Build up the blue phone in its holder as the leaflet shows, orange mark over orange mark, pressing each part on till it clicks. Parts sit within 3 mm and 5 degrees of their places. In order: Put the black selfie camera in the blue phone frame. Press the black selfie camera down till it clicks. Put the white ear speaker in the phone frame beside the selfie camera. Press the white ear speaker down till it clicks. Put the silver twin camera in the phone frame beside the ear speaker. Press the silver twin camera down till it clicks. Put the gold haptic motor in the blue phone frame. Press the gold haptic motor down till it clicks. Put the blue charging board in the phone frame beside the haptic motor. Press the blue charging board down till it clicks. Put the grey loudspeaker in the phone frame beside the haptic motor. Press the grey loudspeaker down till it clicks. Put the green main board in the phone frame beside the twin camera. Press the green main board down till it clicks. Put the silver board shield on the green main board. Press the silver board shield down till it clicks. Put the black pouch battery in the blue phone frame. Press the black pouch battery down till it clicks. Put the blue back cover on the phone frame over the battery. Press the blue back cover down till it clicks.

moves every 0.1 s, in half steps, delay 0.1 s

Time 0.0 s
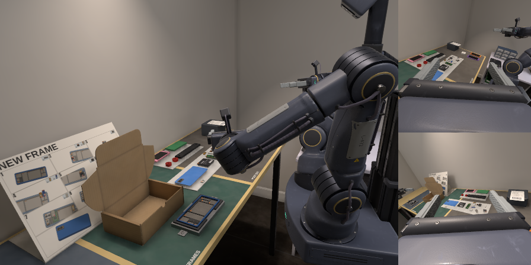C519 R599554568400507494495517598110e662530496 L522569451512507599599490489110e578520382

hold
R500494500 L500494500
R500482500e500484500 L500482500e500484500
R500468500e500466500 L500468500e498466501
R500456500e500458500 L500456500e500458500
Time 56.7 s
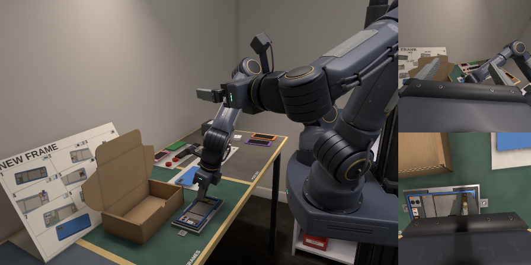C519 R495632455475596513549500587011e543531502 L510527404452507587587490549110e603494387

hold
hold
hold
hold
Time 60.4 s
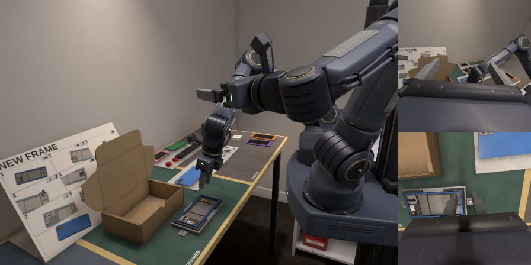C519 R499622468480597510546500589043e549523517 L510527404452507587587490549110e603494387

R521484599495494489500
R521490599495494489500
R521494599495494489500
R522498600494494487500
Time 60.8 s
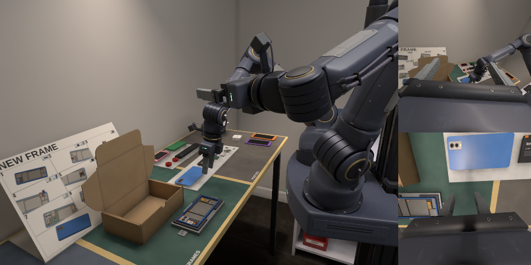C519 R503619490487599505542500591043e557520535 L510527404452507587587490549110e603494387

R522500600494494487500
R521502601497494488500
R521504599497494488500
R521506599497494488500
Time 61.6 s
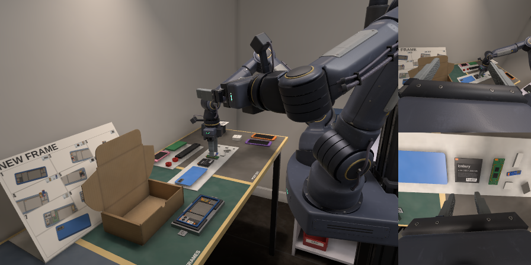C519 R512622534505600497534501594043e572524559 L510527404452507587587490549110e603494387

R521516597497494490500
R522520596497494488500
R522522594498494487500
R515520573498496492500
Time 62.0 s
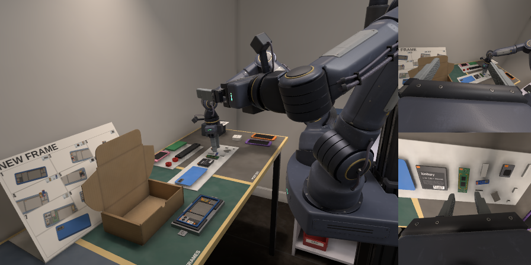C519 R516627555514599495529500596043e575530566 L510527404452507587587490549110e603494387

R510518548500498496500
R507514523501498497500
R503508510
R502504504
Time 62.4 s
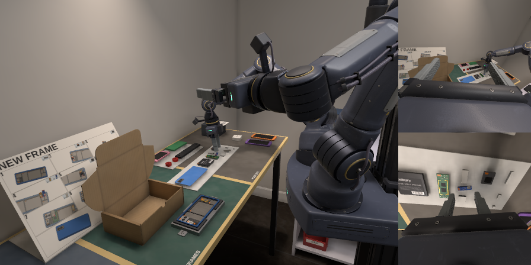C519 R517630562517599495528500596043e575533569 L510527404452507587587490549110e603494387

hold
hold
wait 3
R501498497
hold
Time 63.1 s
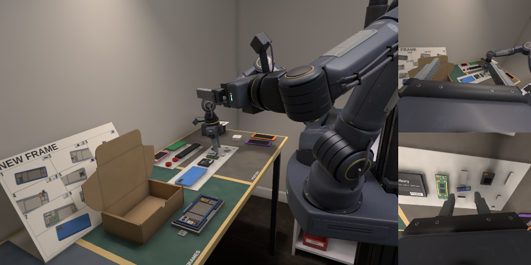C519 R517630562516599495528500596043e575533569 L510527404452507587587490549110e603494387

R501498497
hold
hold
R502508499
R502518499
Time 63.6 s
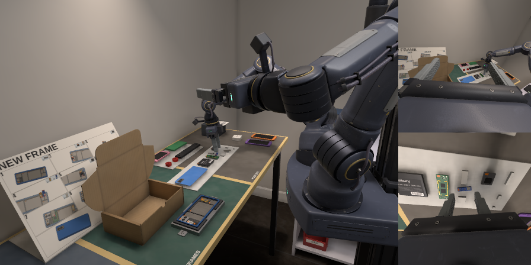C519 R517630562516599495528500596043e575533569 L510527404452507587587490549110e603494387

R502520499
R502518499
R502512499
R502508499
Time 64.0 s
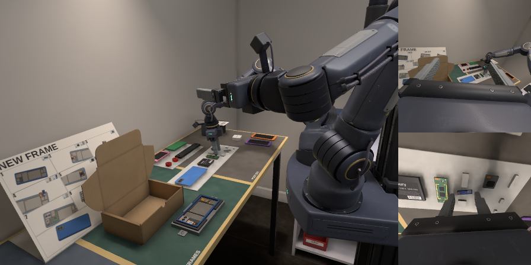C519 R517635561517599495528500596043e574535569 L510527404452507587587490549110e603494387

hold
hold
R500500500500500500488
hold
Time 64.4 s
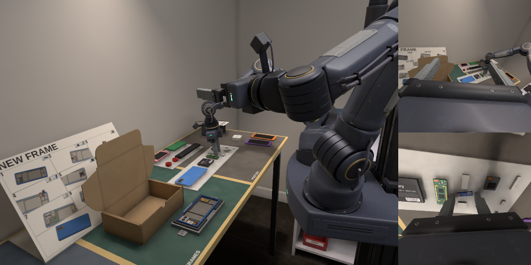C519 R517636561516599495528500596043e573536569 L510527404452507587587490549110e603494387

hold
hold
hold
hold
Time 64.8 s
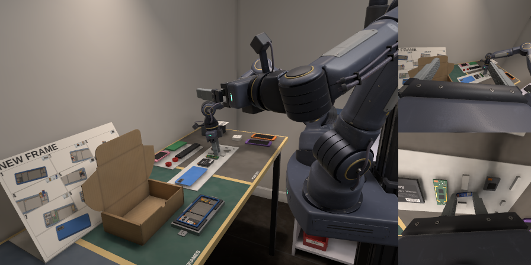C519 R517636562517599495528500596034e573536569 L510527404452507587587490549110e603494387

hold
R503498501500500500496
hold
R502498499
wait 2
R501490497
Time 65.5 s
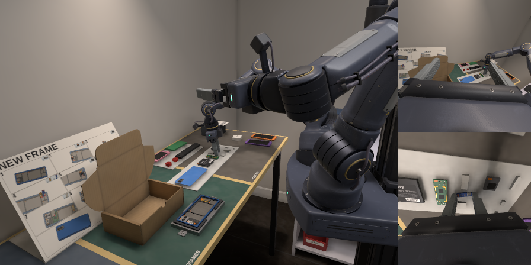C519 R517636562517598495528500596034e573536569 L510527404452507587587490549110e603494387

R502478495500502500500
R499464480500510500500
R495456462500518500500
R490452434500532500500
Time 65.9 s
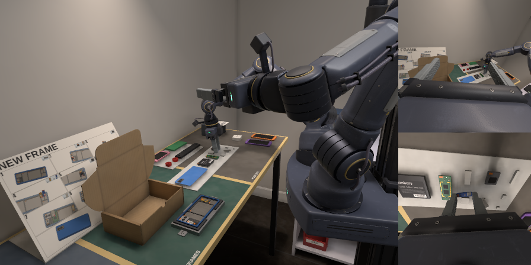C519 R516628556516599494538500593034e574532567 L510527404452507587587490549110e603494387

R485452410500544500500
R482462395500550500500
R481470389500554500500
R483478388500556500500
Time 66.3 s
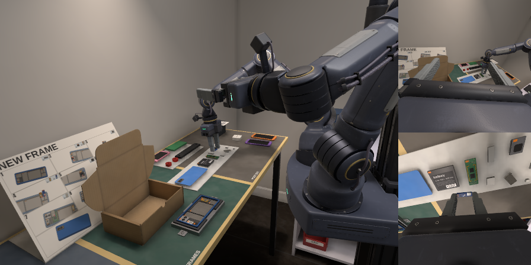C519 R512621536513599489566500575034e571525559 L510527404452507587587490549110e603494387

R482482386498556501500
R480488387498556501500
R480492387500556500500
R482496391500554500500
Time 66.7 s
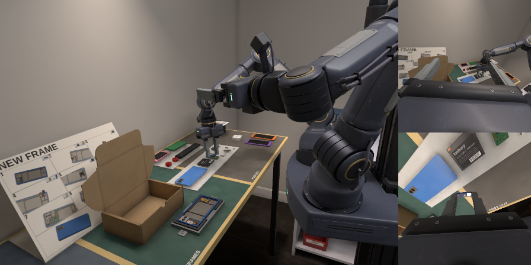C519 R508618511507599485591500542034e565521549 L510527404452507587587490549110e603494387

R482496386500556500500e466496450
R484500390498556501500e466504454
R483504388498556501500
R482508391500556500500
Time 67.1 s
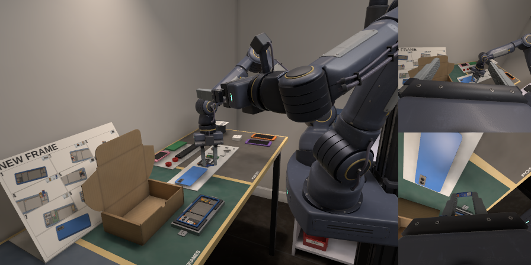C519 R504619486500599483600500501034e557520536 L510527404452507587587490549110e603494387

R480510392500554500500
R482518391500554500500
R484522399498552501500
R487526424498540501500
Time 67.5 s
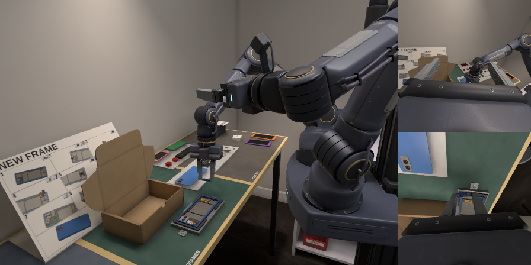C519 R499622463494599484592500462034e551521517 L510527404452507587587490549110e603494387

R494526452500526500500
R498518479500512500500
R499510494499504503500
R500504500
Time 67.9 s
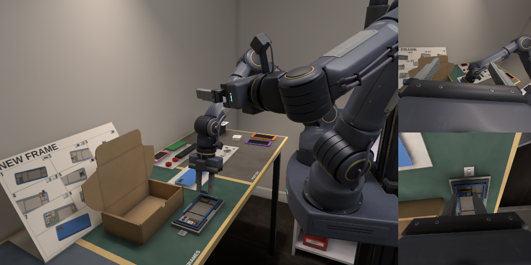C519 R498627456491598485587500451034e548523509 L510527404452507587587490549110e603494387

R503500501500500500500
hold
hold
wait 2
R504498505
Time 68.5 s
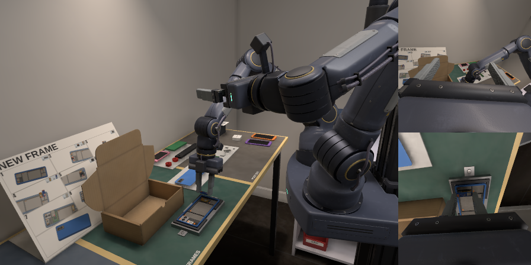C519 R498627456491598485587500451034e548523509 L510527404452507587587490549110e603494387

hold
hold
hold
R501510502500502500500
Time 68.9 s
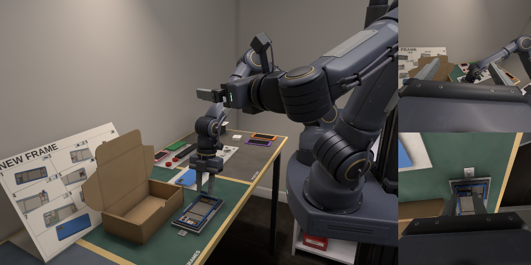C519 R498627456491598485587500451034e548523509 L510527404452507587587490549110e603494387

R502518504502504499500
R503518501
R503512501
R503508501
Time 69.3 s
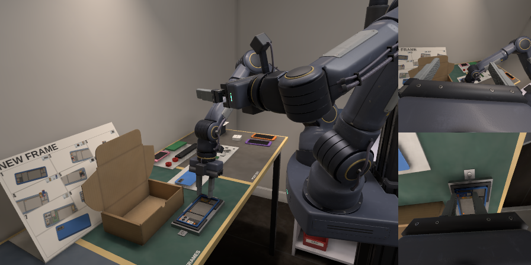C519 R498631456492599486586500449034e547525508 L510527404452507587587490549110e603494387

R504504503
hold
R501500502500500500510
R501498502500500500505
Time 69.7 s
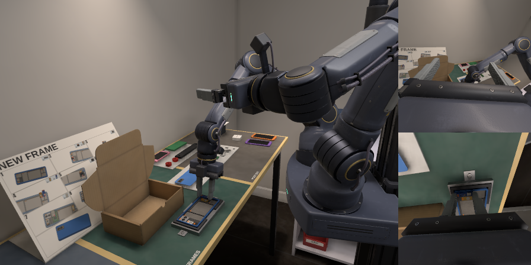C519 R498632456492599486586500449034e547525508 L510527404452507587587490549110e603494387

R503498501
hold
hold
hold
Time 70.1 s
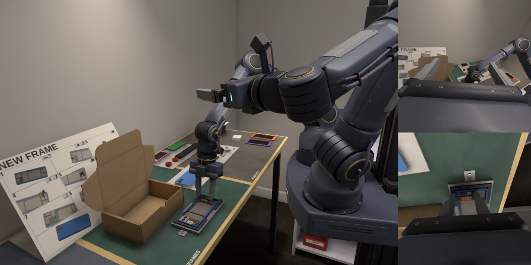C519 R498632456492599486586500449039e547525508 L510527404452507587587490549110e603494387

hold
R503496501
R503492501
hold
hold
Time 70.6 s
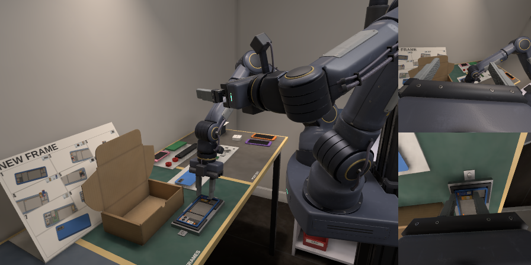C519 R498631456492599486586500449039e547525508 L510527404452507587587490549110e603494387

R501498502
hold
R502498499498500501468
R500500496
R496500493
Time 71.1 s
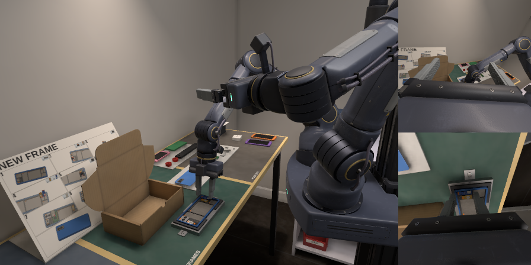C519 R498631456491599485586500449039e547525508 L510527404452507587587490549110e603494387

R497498495
hold
hold
R503498501500500500491
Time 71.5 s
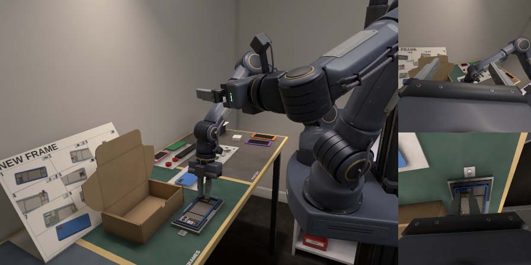C519 R497631455491599485586500449004e546525508 L510527404452507587587490549110e603494387

hold
R503502501
R503506501
R503512501
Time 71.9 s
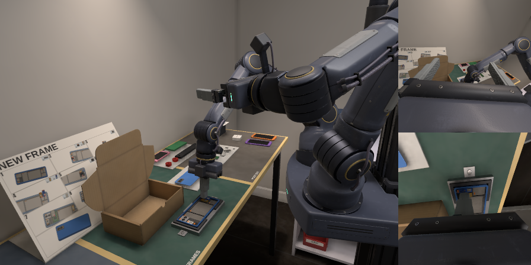C519 R497631455492599485586500449000e546526507 L510527404452507587587490549110e603494387

R503514501
R503516501
R503522501
R503522501
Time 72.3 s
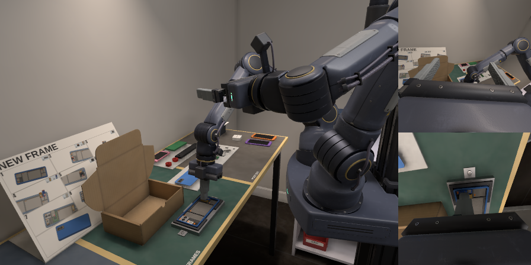C519 R497633455491599485586500449000e546526507 L511527404452507587587490549110e603494387

R503524501
R503520501
R503512501
R503506501
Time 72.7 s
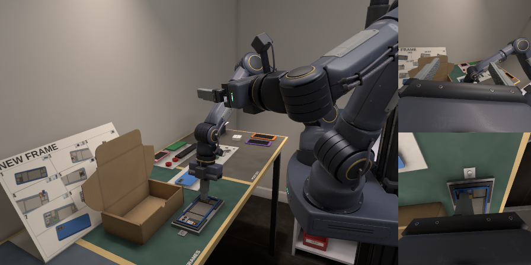C519 R497633455491599486586500449000e546526507 L511527404452507587587490549110e603494387

R503502501
R503500501
hold
hold
R503486505500500500500
